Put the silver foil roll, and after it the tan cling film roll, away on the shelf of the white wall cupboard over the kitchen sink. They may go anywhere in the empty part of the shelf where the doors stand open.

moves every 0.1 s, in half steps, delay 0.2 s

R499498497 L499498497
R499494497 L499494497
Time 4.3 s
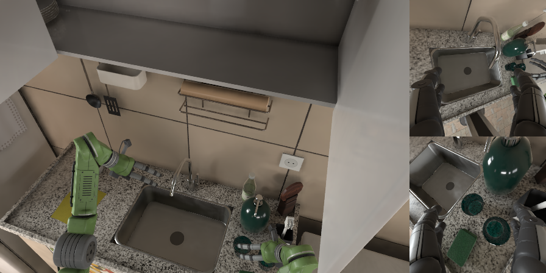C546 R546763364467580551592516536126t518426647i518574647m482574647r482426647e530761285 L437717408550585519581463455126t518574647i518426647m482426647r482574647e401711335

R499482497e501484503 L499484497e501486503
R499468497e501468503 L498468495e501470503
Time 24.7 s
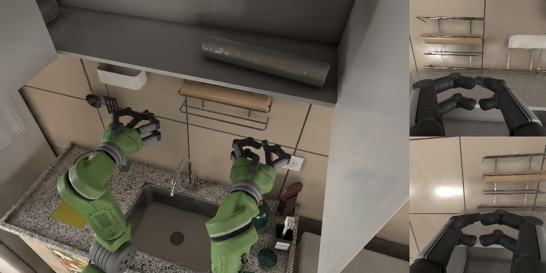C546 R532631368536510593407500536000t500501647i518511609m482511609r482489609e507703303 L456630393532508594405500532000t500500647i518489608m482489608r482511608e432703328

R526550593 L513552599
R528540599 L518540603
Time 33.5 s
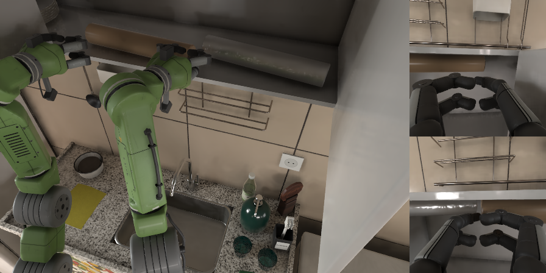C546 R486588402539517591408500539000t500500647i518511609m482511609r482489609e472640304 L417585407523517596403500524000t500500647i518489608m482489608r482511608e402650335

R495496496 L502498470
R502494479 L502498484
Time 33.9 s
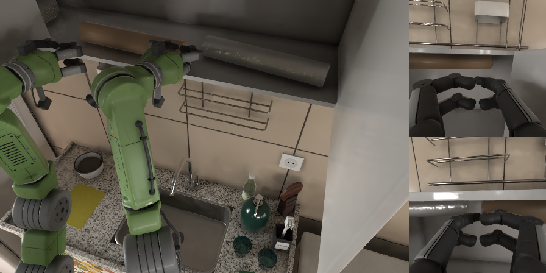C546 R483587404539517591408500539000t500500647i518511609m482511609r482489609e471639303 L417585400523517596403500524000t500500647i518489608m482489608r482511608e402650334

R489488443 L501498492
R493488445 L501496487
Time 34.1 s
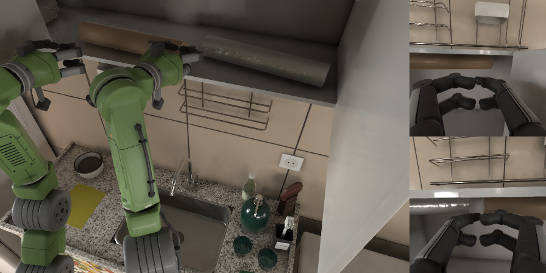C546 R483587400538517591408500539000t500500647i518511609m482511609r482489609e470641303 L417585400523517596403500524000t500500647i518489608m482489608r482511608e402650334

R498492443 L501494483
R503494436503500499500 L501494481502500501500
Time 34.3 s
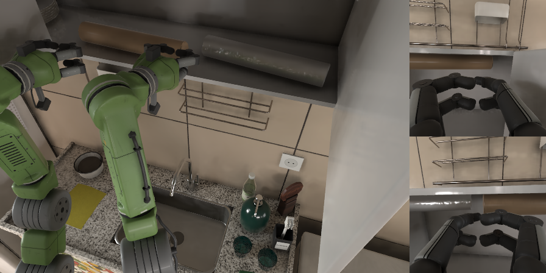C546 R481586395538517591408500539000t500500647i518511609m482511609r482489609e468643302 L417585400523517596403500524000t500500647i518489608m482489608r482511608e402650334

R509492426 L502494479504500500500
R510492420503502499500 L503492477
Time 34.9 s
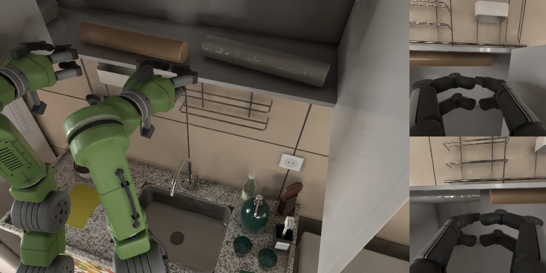C546 R482584376539514591408500539000t500500647i518511609m482511609r482489609e464649300 L416583395523515596403500524000t500500647i518489608m482489608r482511608e402650333

hold
hold
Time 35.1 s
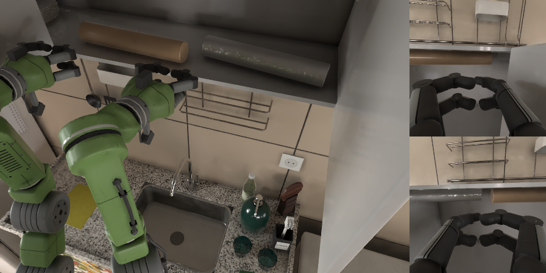C546 R482583373539514591408500539000t500500647i518511609m482511609r482489609e464649299 L416582395524514596403500524000t500500647i518489608m482489608r482511608e402650333

hold
hold
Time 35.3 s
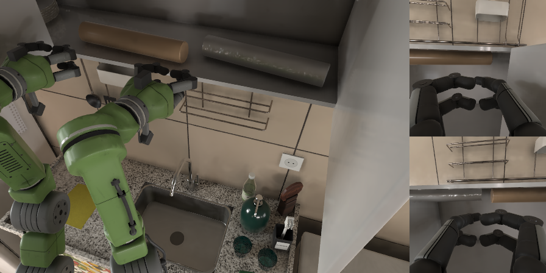C546 R482583374539514591408501539000t500500647i518511609m482511609r482489609e464649299 L416583395524514596403500524000t500500647i518489608m482489608r482511608e402650333

R503498493 L504498491
R506498492 L506496492
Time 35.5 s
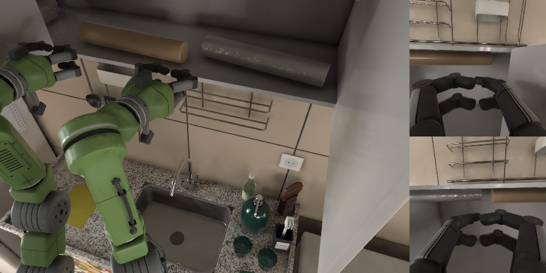C546 R482583374539514591408501539000t500500647i518511609m482511609r482489609e464649299 L416583395524514596403500524000t500500647i518489608m482489608r482511608e402650333

hold
L504498495
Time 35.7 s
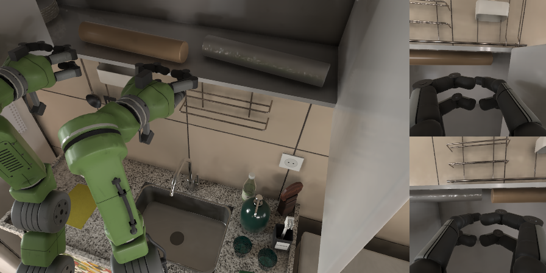C546 R482583374539514591408501539000t500500647i518511609m482511609r482489609e464649299 L417583395524514596403500524000t500500647i518489608m482489608r482511608e402650333

hold
hold
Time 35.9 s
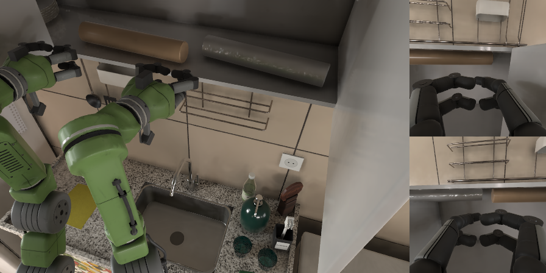C546 R482583373539514591408501539000t500500647i518511609m482511609r482489609e464649299 L417582395524514596403500524000t500500647i518489608m482489608r482511608e402650333

hold
hold
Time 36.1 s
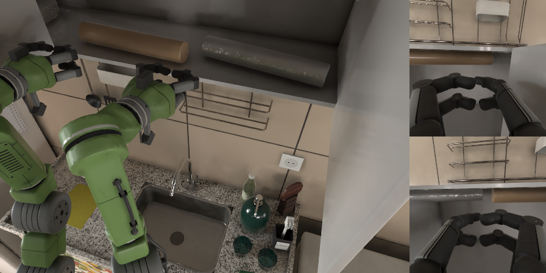C546 R482583374539514591408501539000t500500647i518511609m482511609r482489609e464649299 L417583395524514596403500524000t500500647i518489608m482489608r482511608e402650333

hold
hold
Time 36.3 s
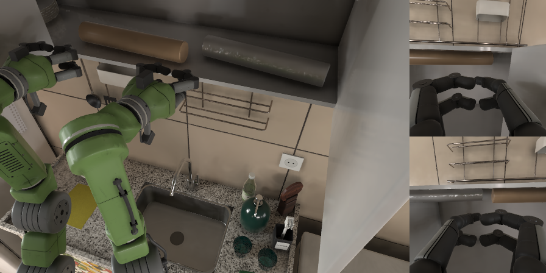C546 R482583374539514591408501539000t500500647i518511609m482511609r482489609e464649299 L417583395524514596403500524000t500500647i518489608m482489608r482511608e402650333

hold
hold
hold
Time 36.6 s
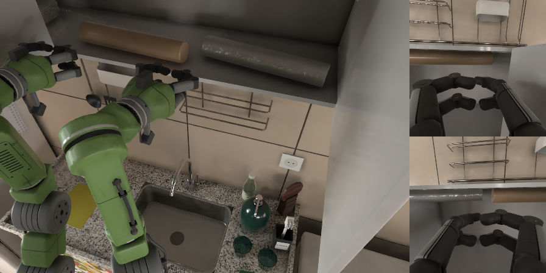C546 R482583374539514591408501539000t500500647i518511609m482511609r482489609e464649299 L417583395524514596403500524000t500500647i518489608m482489608r482511608e402650333

hold
hold
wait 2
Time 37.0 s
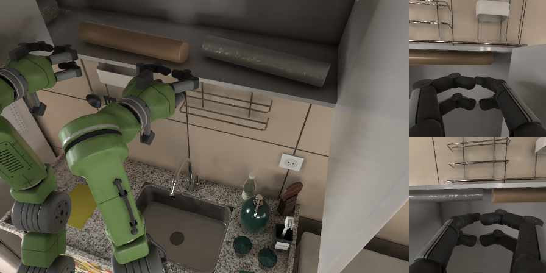C546 R482583374539514591408501539000t500500647i518511609m482511609r482489609e464649299 L417583395524514596403500524000t500500647i518489608m482489608r482511608e402650333

hold
hold
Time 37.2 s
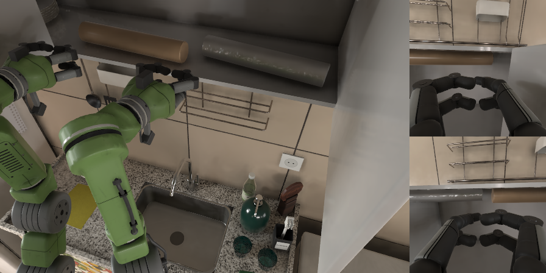C546 R482583374539514591408501539000t500500647i518511609m482511609r482489609e464649299 L417583395524514596403500524000t500500647i518489608m482489608r482511608e402650333

hold
hold
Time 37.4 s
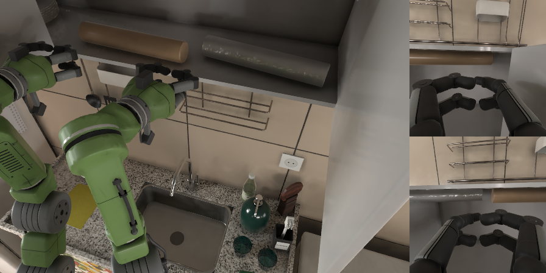C546 R482583374539514591408501539000t500500647i518511609m482511609r482489609e464649299 L417583395524514596403500524000t500500647i518489608m482489608r482511608e402650333

done
